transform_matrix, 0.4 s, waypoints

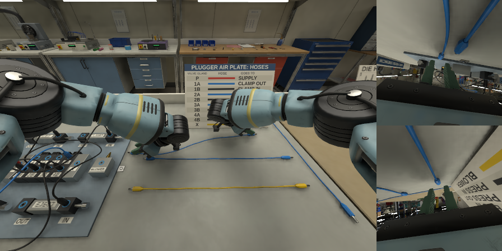R 629 -287 38, 10 -81 -58, 99 12 0, 23. L 529 195 38, 11 81 -58, -99 14 1, 23. Base. Head -1 41. Camera 213 -1 426, 76 -1 -65, -1 -100 0
right matrix: -0.072 0.992 0.101 0.629 0.576 0.124 -0.808 -0.287 -0.814 0.000 -0.580 0.038; gripper: 0.023
left matrix: -0.088 -0.989 0.114 0.529 -0.573 0.144 0.807 0.195 -0.815 0.006 -0.580 0.038; gripper: 0.023
base: 0.000 0.000 0.000
head: -0.014 0.711

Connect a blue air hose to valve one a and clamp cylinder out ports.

right matrix: -0.068 0.993 0.095 0.630 0.577 0.117 -0.808 -0.297 -0.814 0.000 -0.581 0.011
left matrix: -0.078 -0.992 0.100 0.531 -0.575 0.127 0.808 0.206 -0.815 0.006 -0.580 0.011
